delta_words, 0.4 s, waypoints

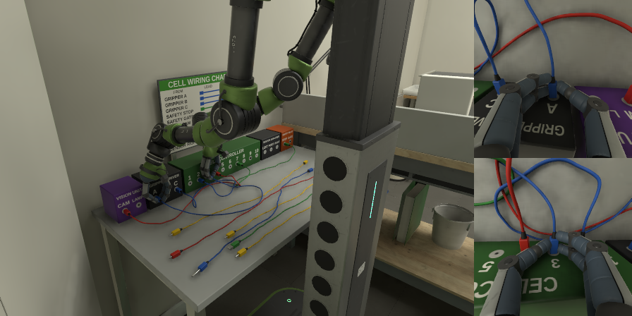R -118 548 1158, -10 99 -6, -59 -10 -80, 6, tips 0 -10 143, 12 12 146, -12 12 146. L -291 550 975, 5 99 11, -76 11 -64, 6, tips 0 12 144, 12 -10 146, -12 -11 145. Base. Camera 1397, -1 38 93, 100 2 0

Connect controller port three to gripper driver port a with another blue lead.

R left 6 up 1 away 5 tipleft 1 close 6t500515492i500485494m500483493 L left 9 away 10 close 6t500482491i500513494m500512495 B500500500
